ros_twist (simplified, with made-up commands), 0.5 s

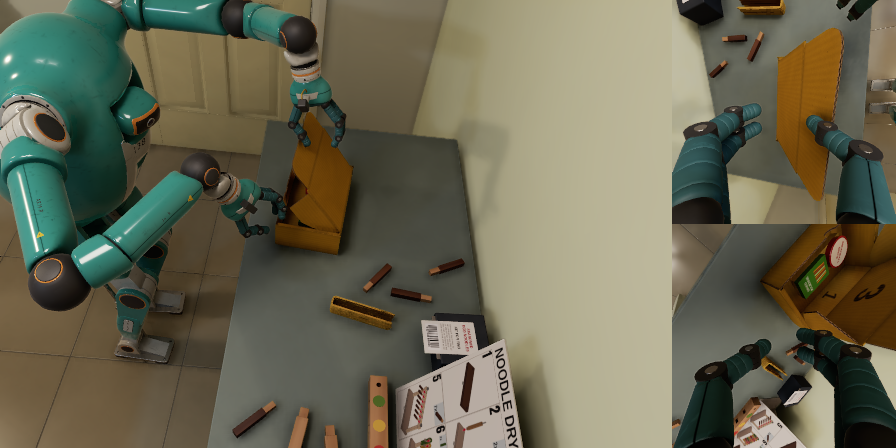R 488 -240 1011, 52 25 -82, 52 66 54, 28, tips 0 -23 145, 12 22 147, -12 22 146. L 578 -78 1114, 28 -23 -93, -94 11 -31, 49, tips 0 34 146, 12 -33 147, -12 -33 146. Base. Camera 580 -1001 1956, 4 63 -77, 99 5 10

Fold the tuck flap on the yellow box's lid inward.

right_twist: {linear: {x: -0.003, y: 0.025, z: -0.028}, angular: {x: 1.01, y: 0.37, z: -0.47}}
right_gripper: {position: 0.028}
right_thumb: {thumb_x: 0.000, thumb_y: 0.000, thumb_z: 0.000}
right_index: {index_x: 0.000, index_y: 0.000, index_z: 0.000}
right_middle: {middle_x: 0.000, middle_y: 0.000, middle_z: 0.000}
left_twist: {linear: {x: 0.000, y: 0.000, z: 0.000}, angular: {x: 0.00, y: 0.00, z: 0.00}}
left_gripper: {position: 0.050}
left_thumb: {thumb_x: 0.000, thumb_y: 0.000, thumb_z: 0.000}
left_index: {index_x: 0.000, index_y: 0.000, index_z: 0.000}
left_middle: {middle_x: 0.000, middle_y: 0.000, middle_z: 0.000}
cmd_vel: {linear: {x: 0.000, y: 0.000}, angular: {z: 0.000}}
